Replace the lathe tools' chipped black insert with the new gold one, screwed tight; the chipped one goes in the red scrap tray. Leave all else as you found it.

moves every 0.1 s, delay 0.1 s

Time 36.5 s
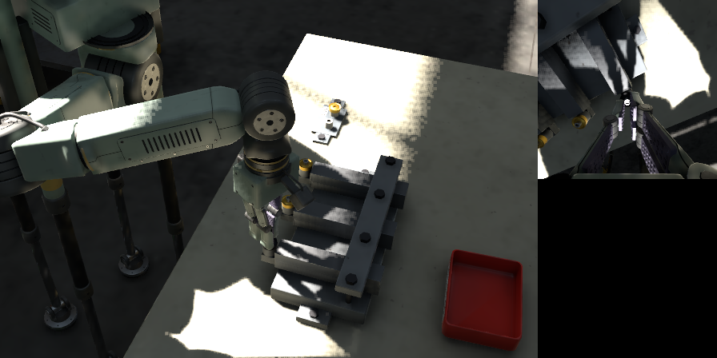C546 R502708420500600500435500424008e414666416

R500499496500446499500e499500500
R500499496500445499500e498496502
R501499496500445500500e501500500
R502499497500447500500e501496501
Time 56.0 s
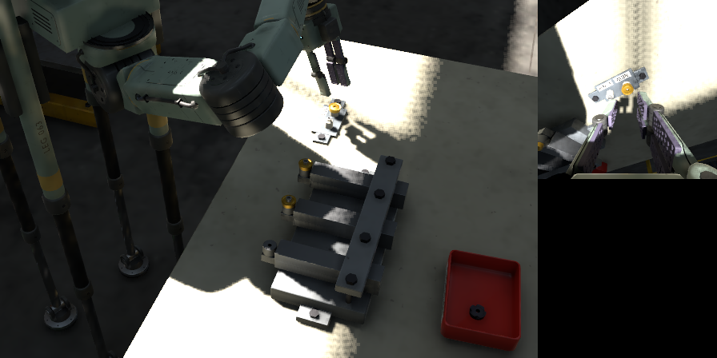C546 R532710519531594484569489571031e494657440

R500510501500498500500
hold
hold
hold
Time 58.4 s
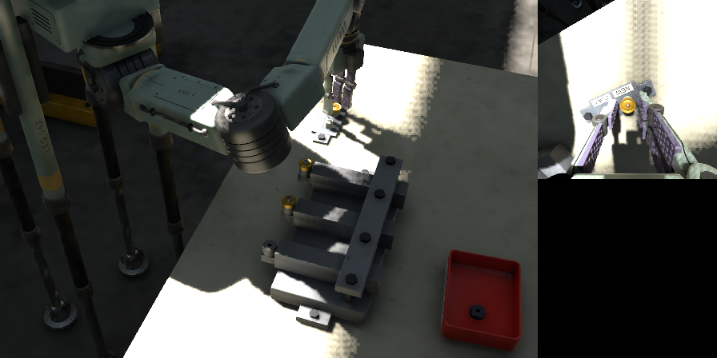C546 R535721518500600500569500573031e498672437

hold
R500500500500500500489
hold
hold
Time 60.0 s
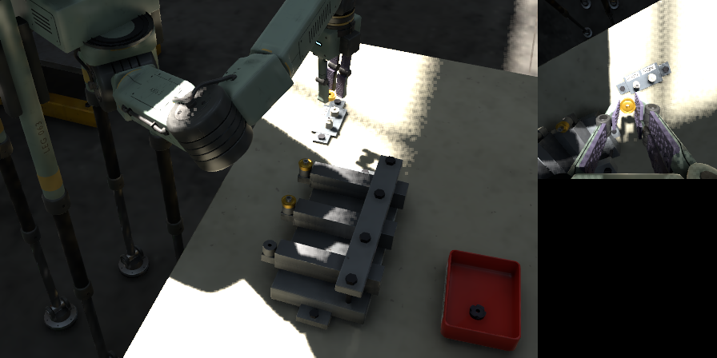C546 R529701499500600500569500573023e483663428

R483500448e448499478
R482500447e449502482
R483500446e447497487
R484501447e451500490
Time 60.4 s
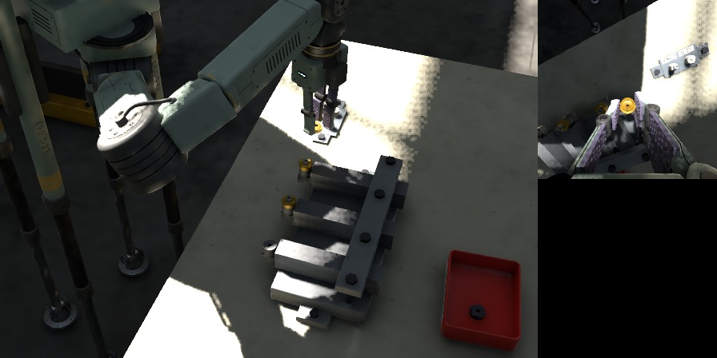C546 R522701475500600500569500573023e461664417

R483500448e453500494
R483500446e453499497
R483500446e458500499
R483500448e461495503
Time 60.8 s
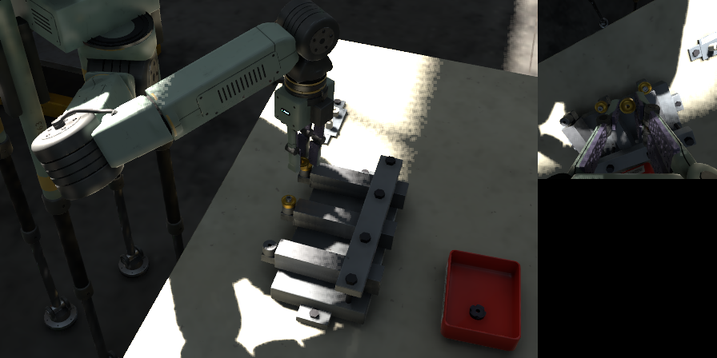C546 R516701452500600501569500573023e439664414

R483501448e465497504
R484501451e473505502
R486502455e477500504
R489504462e482493506
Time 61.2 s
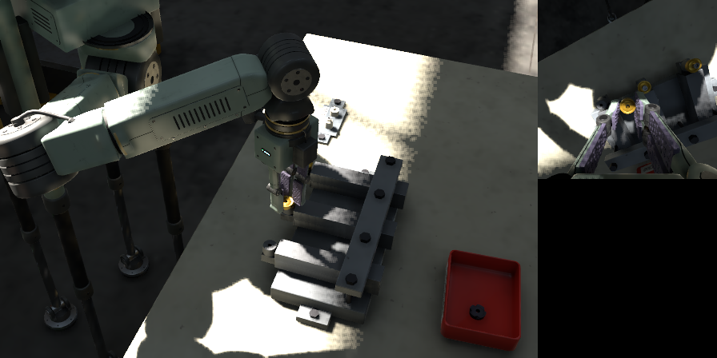C546 R509701430500600501569500573023e424664415

R491505470e486496504
R493507479e491503501
R496508488e495504500
R499507495
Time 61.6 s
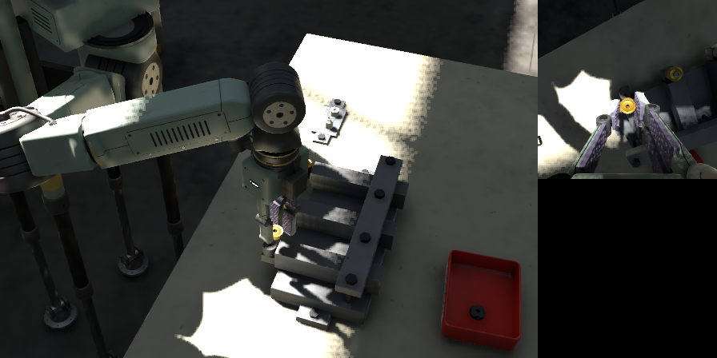C546 R505704418500600500569500573023e418664416

hold
hold
hold
hold
R498504502
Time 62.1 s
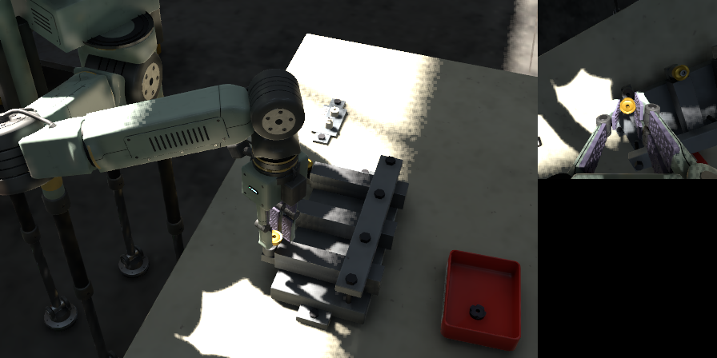C546 R505705417500600500569500573023e418664416

R496508504
R496509505
R497508504
R498507502
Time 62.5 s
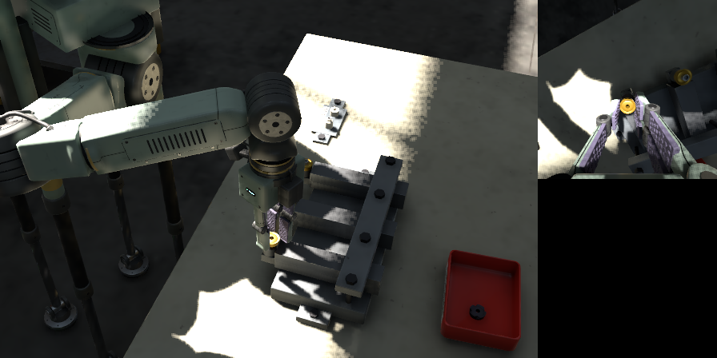C546 R504708419500600500569500573023e416666416

R499505500
R499503500
R500501500
hold
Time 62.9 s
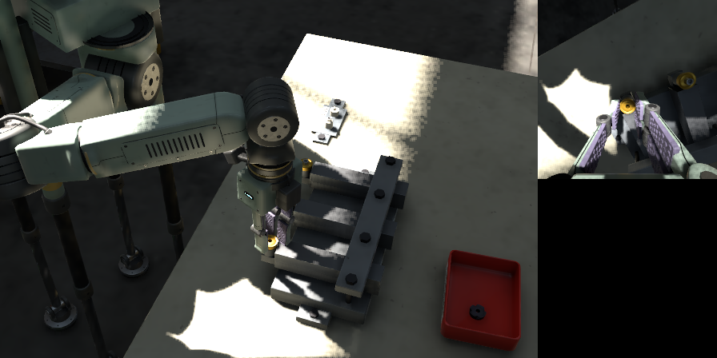C546 R504710419500600500569500573023e415667416

R500501500
R500501500500500500508
hold
hold
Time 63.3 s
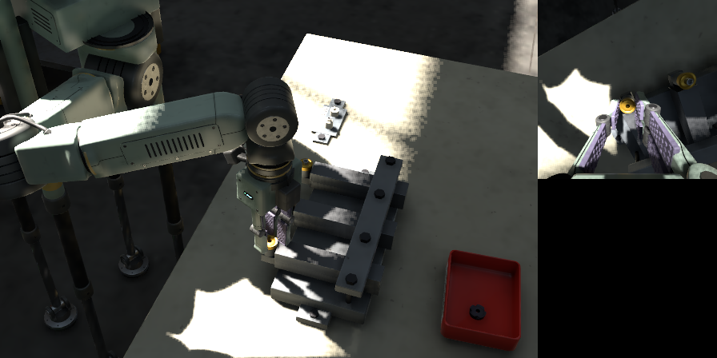C546 R504710419500600500569500572026e415667416

hold
hold
R500497500
R501492501
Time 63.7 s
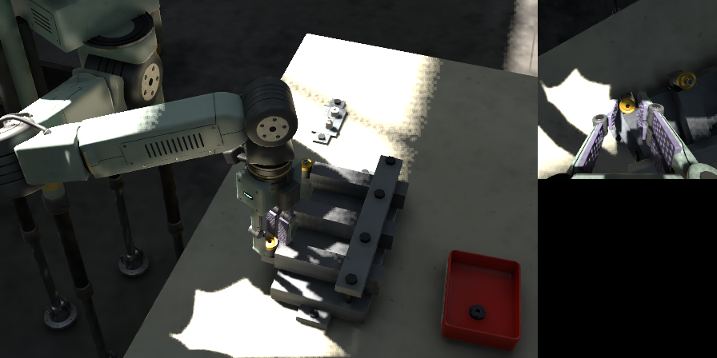C546 R504710419500600500569500573030e415667416

R502486506500499500500
R505483513500497500500
R510486527500495500500
R515491540500493500500
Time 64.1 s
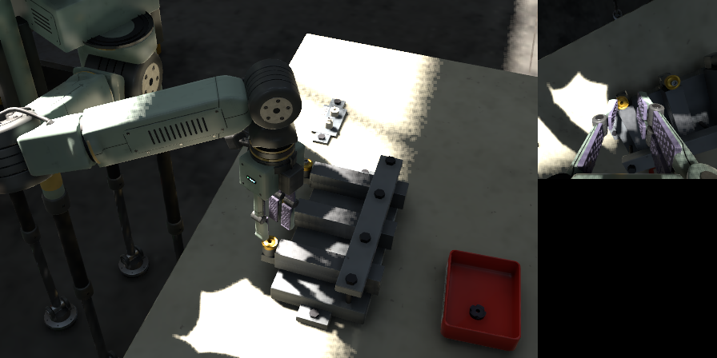C546 R505704423500600500567500574031e417664416

R517496547500492500500
R518499550501491500500
R518500551501492500500e530488501
R519500552500492500500
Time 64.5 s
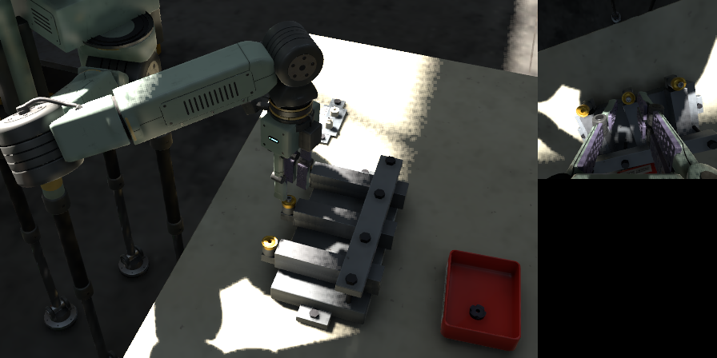C546 R512702444500600500557500582031e426661416

R519500552500492500500
R519500550501492500500
R518501549501492500500e544500503
R518501550501491500500e549505504
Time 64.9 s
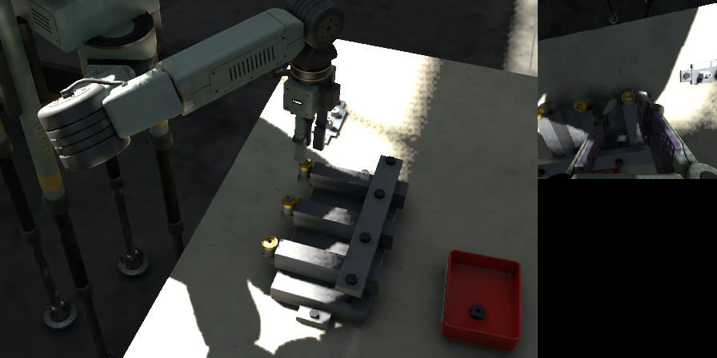C546 R519702466500600499547501588031e442655418

R519501551501491500500e549501509
R519501551501492500500e548496514
R518504550500492499500e552508514
R518508548500492499500e551511516
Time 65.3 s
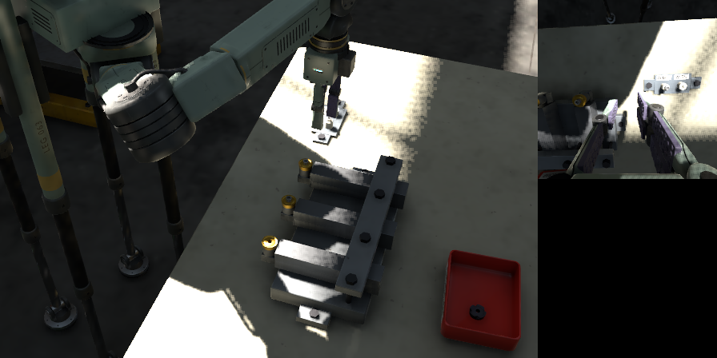C546 R527703489499600499535501594031e464655422

R515514541501492500500e540506517
R512517535501492500500
R508520522501492499500
R505521511501492499500
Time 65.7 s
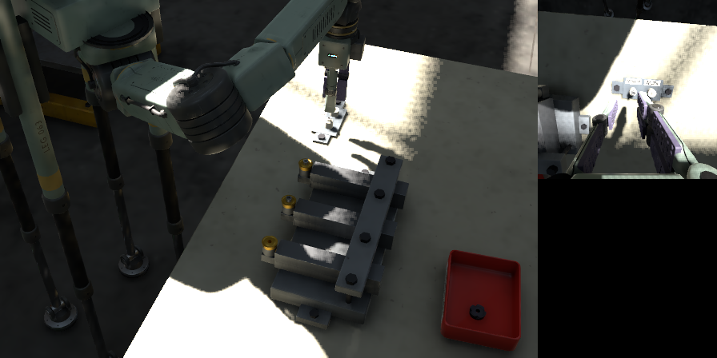C546 R533709506499600499523501597031e483658430

R502517505501494500500
R500512502500496500500
hold
hold
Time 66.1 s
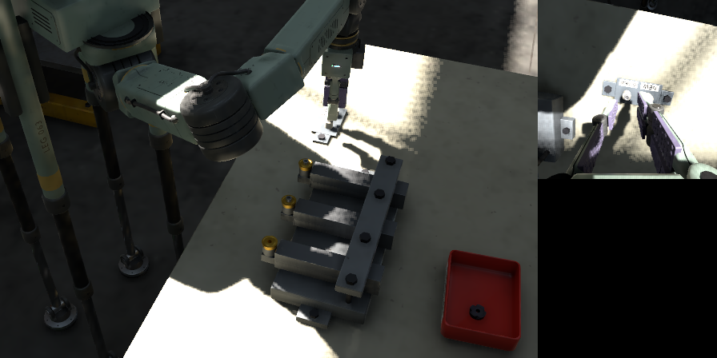C546 R533716508500600500515500599031e487662431

hold
R500504499500500500485
R500508499
R499509500
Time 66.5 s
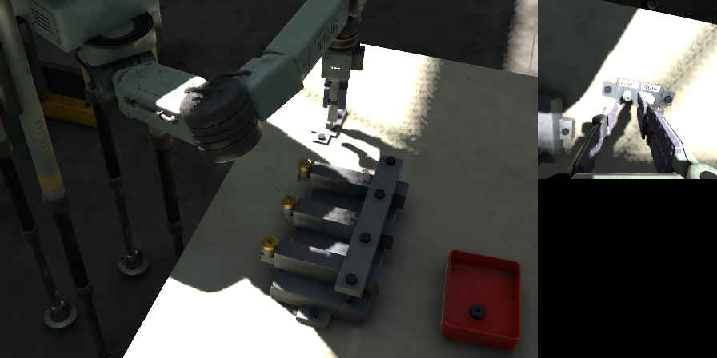C546 R533717508500600500515500599029e487662431

R499507500500501500500
R500507500
R500507500
R500505500
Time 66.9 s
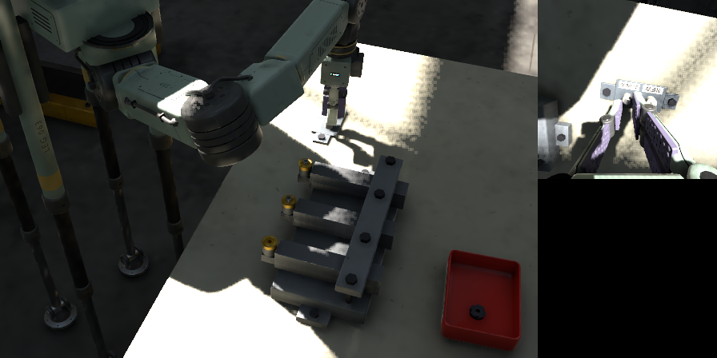C546 R533720508500600500516500599016e487663431

hold
hold
R500500500500500500484
hold
hold
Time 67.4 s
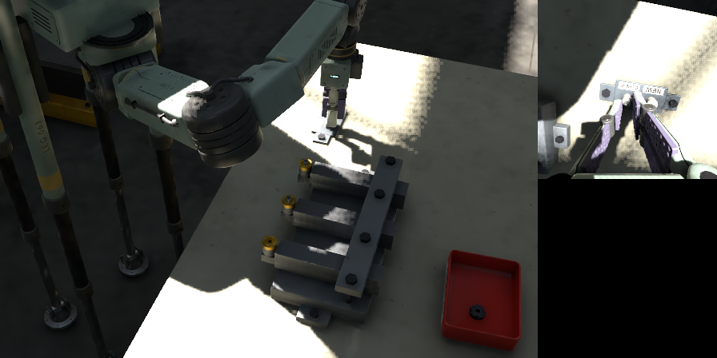C546 R533721508500600500516500599015e487664431

hold
hold
hold
hold
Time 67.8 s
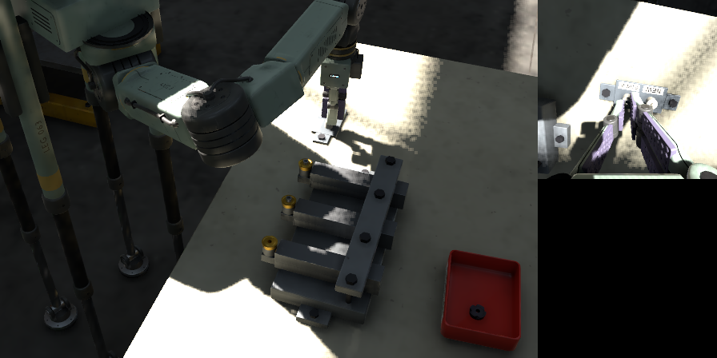C546 R533721508500600500516500599008e487664431

hold
R500499500
R500496500
R500490500
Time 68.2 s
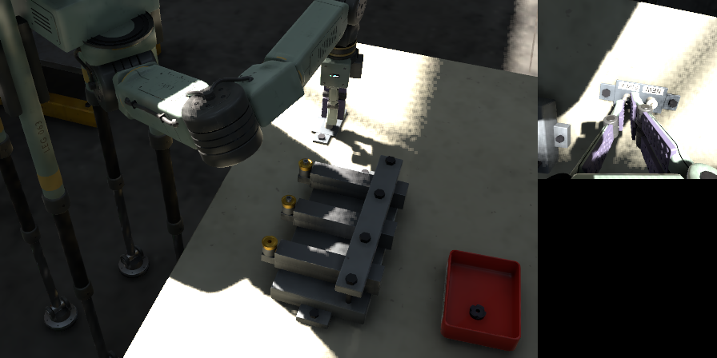C546 R533720508500600500516500599007e487664431

R500486500
R500480499
R500471497500501500500
R497464490
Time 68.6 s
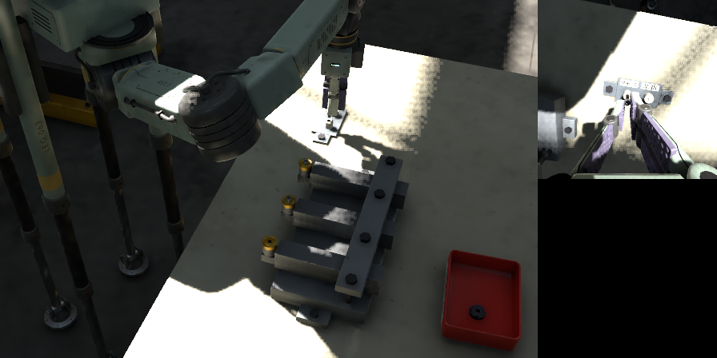C546 R533713508500600500516500599007e486661431

R493461480500502500500
R489469467500503500500
R485482455500503500500
R482495449500503501500
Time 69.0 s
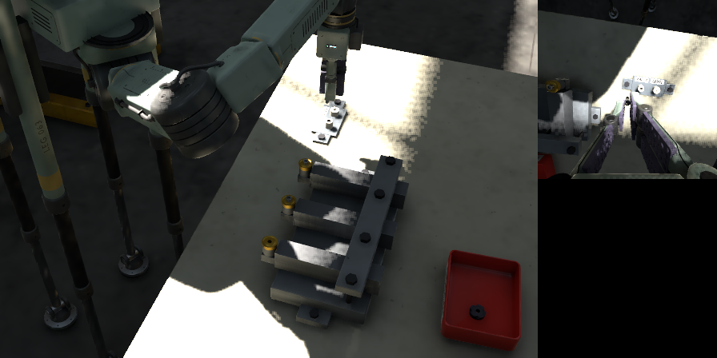C546 R530698497501600500520499598007e478657428

R482499447e457513478
R483500449499502501500e458512482
R482501449499503500500e453504487
R482501448499503500500e450497492
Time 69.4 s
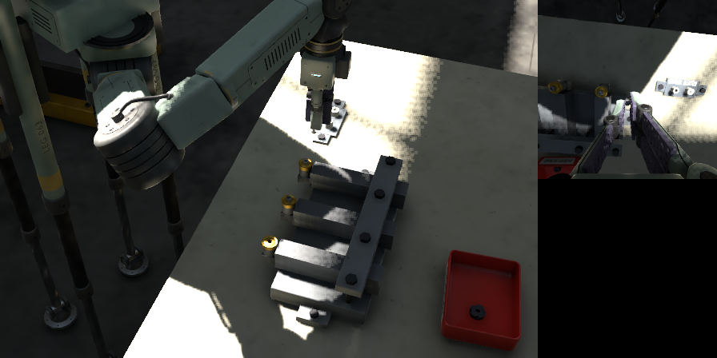C546 R523698474500600501523499597007e460662418

R482500448499503500500e454500495
R483500448500503501500e455496499
R483501448500503501500e459497501
R482501448499503500500e465504500
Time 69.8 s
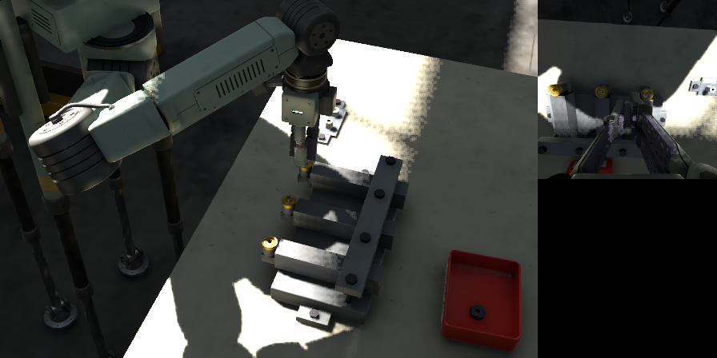C546 R516698451500600501528499596007e439662415

R482501448499503500500e469510499
R484502452499503500500e471499504
R486504457e475495506
R488506464499502500500e483501503
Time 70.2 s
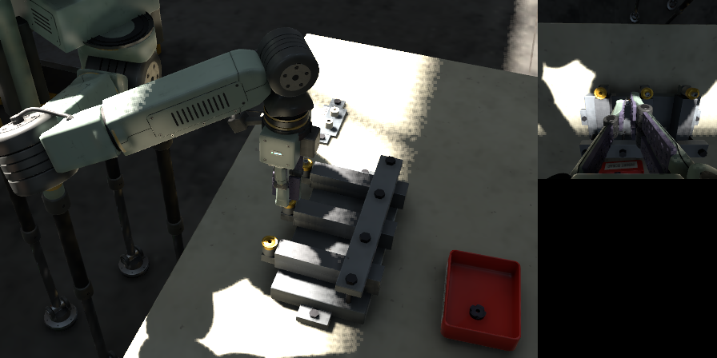C546 R509699429500600501532499595007e424664415

R491509472499503500500e488507500
R494511482500503500500e493505500
R497510491e496506499
R499507498499501500500
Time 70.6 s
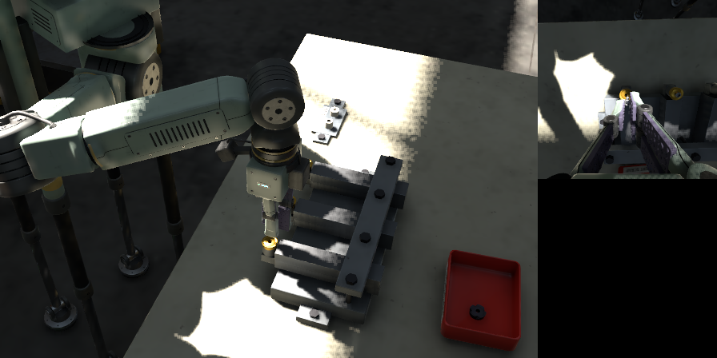C546 R505703418500600501535499594007e418665415

R500504500
hold
hold
R500501501
R500502501
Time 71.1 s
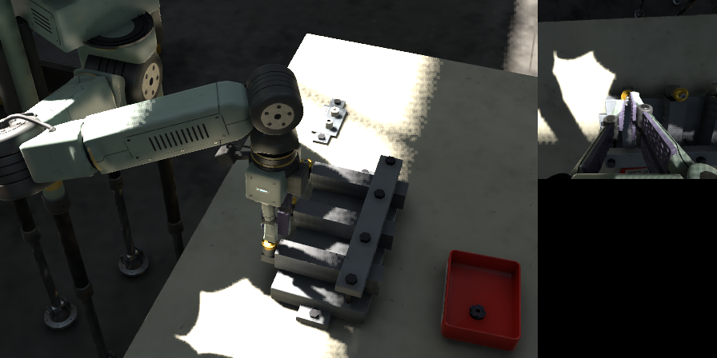C546 R505704418500600500536500593007e418666415

R500503501
R500504501
R500505500
R501505499
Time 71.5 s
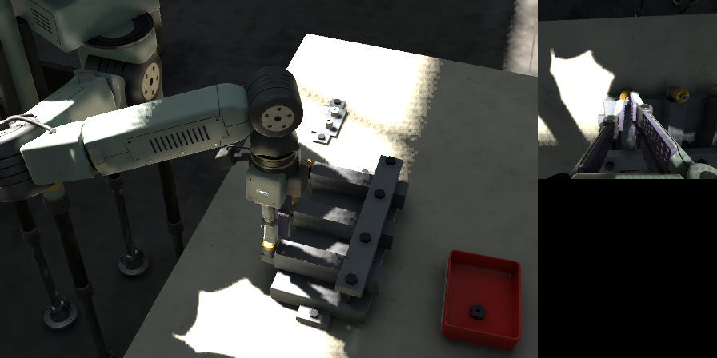C546 R505706419500600500536500593007e418667415

R501506499
R500506500
hold
hold
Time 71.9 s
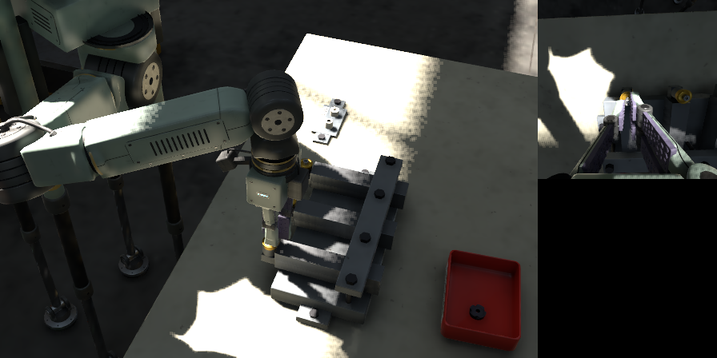C546 R505707418500600499536501593007e418668415

R500502500
R499499500
R499498500
hold
hold
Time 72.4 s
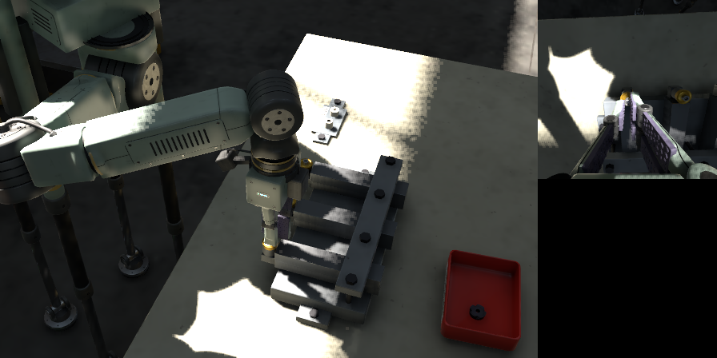C546 R505706418500600500536500593007e418668415

hold
R500501500
R500502500
R500503500
R500503500
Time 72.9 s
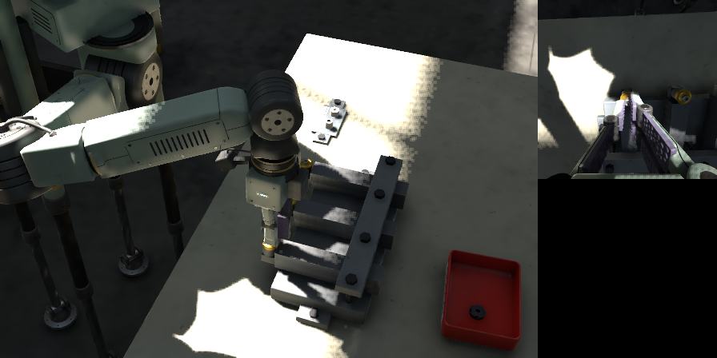C546 R505707418500600500536500593007e418668415

R500503500
R500503500
hold
hold
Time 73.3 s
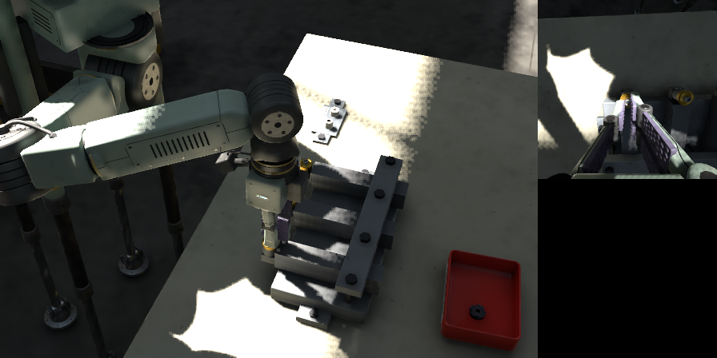C546 R505708418500600500536500593007e417668415

R500501499501512500500
R500501498500525500500
R500501498500539500500
R499501498500550500500e494481508
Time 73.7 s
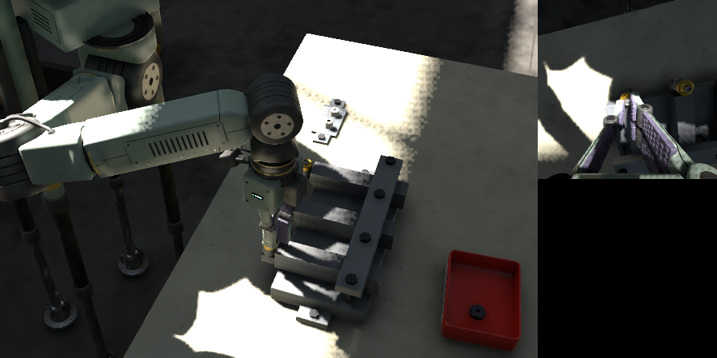C546 R505708418500600500558500582007e417667415

R498501498500555500500
R498501498500556500500
R497501499500555500500e496493504
R497501499499555501500e497498502
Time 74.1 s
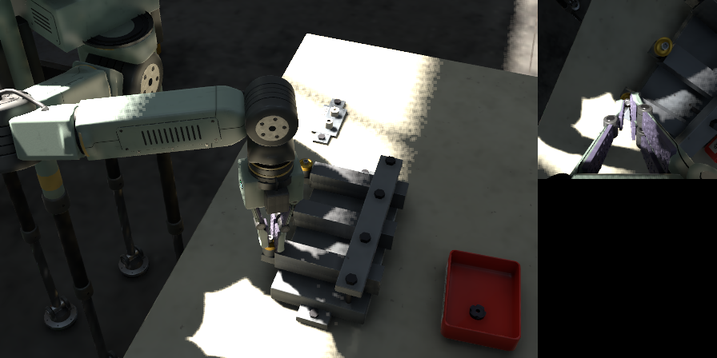C546 R504708418500600501599500513007e414659419

R497502500500556501500e498502500
R497502501500556500500e497498502
R497502501500557500500e497499501
R498502502500556501500e499503499
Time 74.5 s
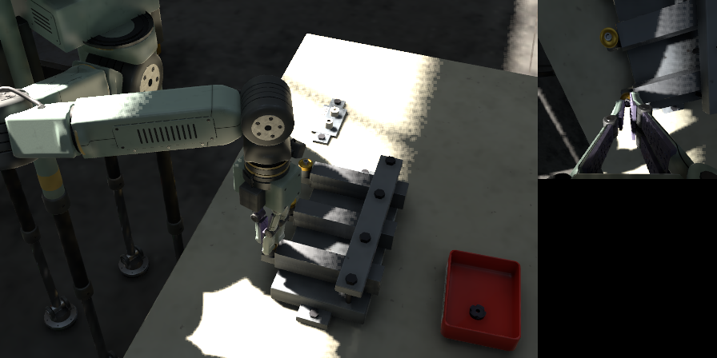C546 R503708418501600500577500436007e413658419

R498502502500556501500e499501500
R498502503500556501500e499499501
R499502503500556501500e500498501
R500502503500556501500e501503498
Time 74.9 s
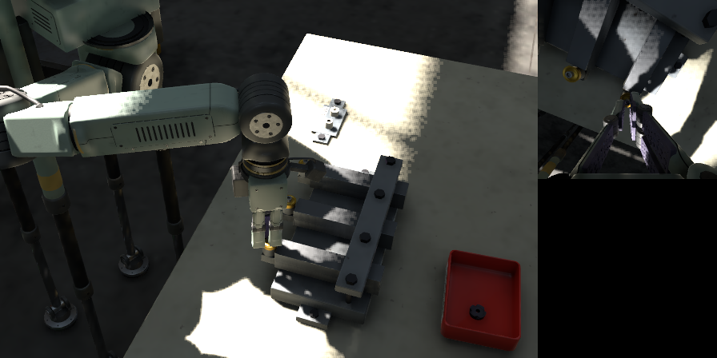C546 R502708419501600500503500400007e412658420

R500502503500555501500e501499500
R501502503500556501500e502501499
R501502503500555501500e502501499
R502502503500556500500e503501499
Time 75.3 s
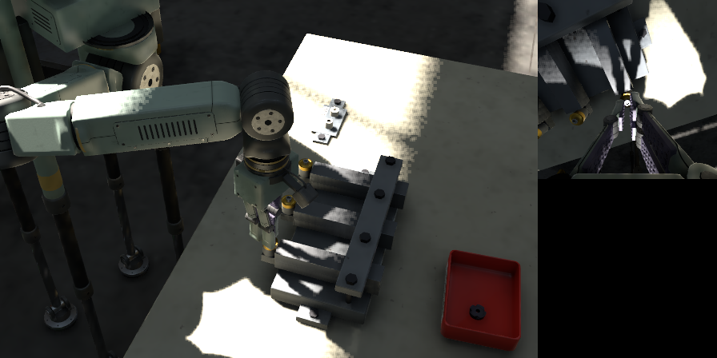C546 R503708420500600500428500431007e413658420

R503502502500556500500e503503498
R503502502501556500500e504502498
R503502501501555500500e503500499
R503502500501556500500e503498500
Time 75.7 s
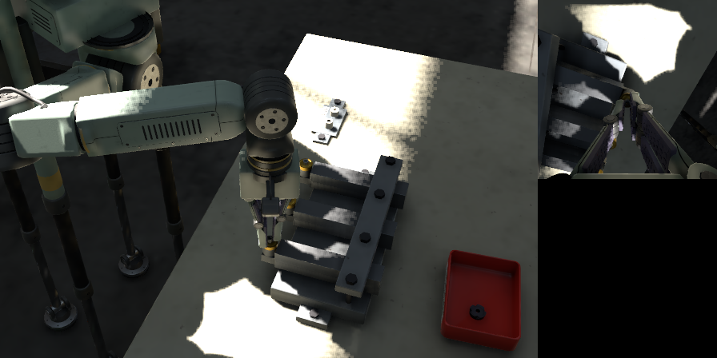C546 R504708420500600500400500507007e414658419

R503502499501556500500e504504497
R503502499500551500500e503501499
R502502500500533500500
hold
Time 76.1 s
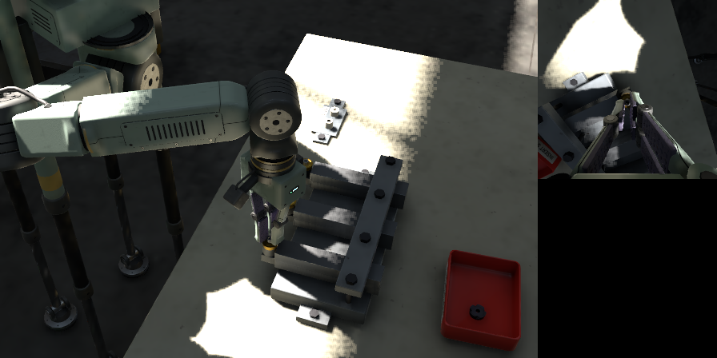C546 R505708420500600500434500575007e415658419

R501502501501502500500
hold
R501502501500499500510
R501502501500499500508
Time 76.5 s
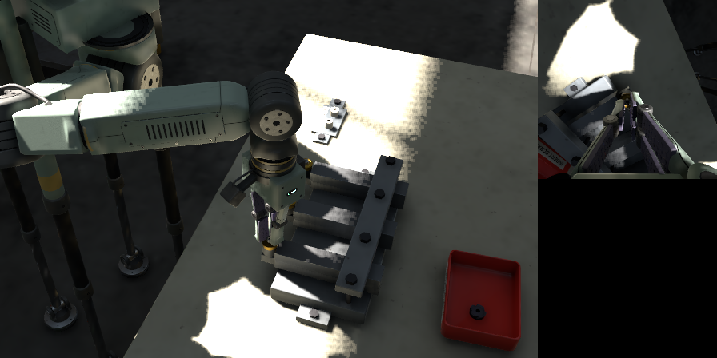C546 R505708420500600500438500578007e415657419

hold
hold
R500501500500496500500
R499499501500482500500
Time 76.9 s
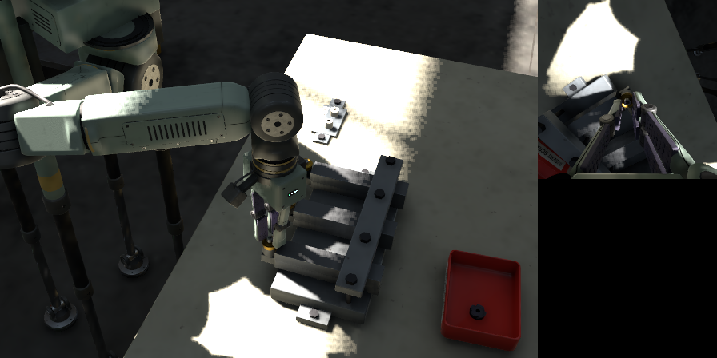C546 R505709420500600500437500578016e415657419

R499500502500466499500
R498500501500453500500
R497500501500444500500e502525490
R497500501500441500500e501518493
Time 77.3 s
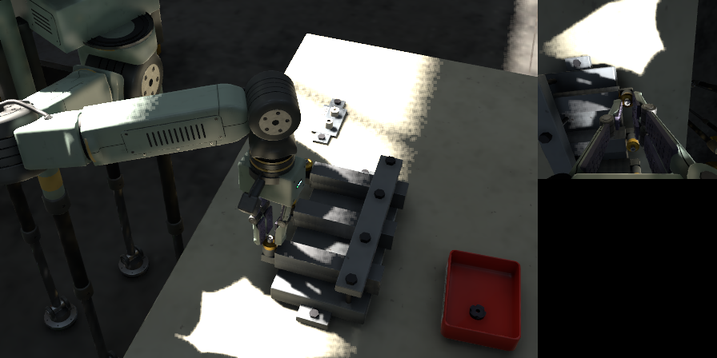C546 R504708420500600500406500533016e415662417

R496501500500439500500e498508498
R496500499500440500500e496497502
R497499498500440500500e498500501
R498499498500441500500e498499501
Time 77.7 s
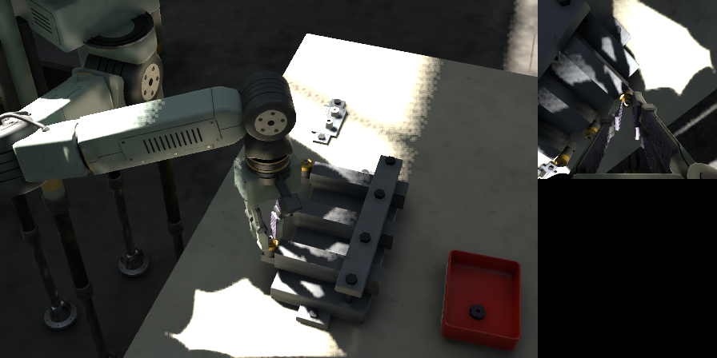C546 R503708420500600500416500446016e415666416

R498500498500441500500e499502500
R498500497500440500500e498498501
R499501497500441500500e500503499
R500500496500440500500e500497501
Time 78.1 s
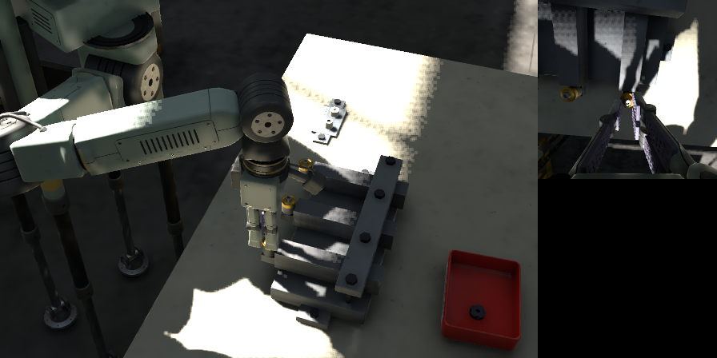C546 R502708419500600500489500401016e414667416

R501500496500439500500e502502499
R502500497500440500500e502499500
R503500498500440500500e502498500
R503500498500440500500e502497500
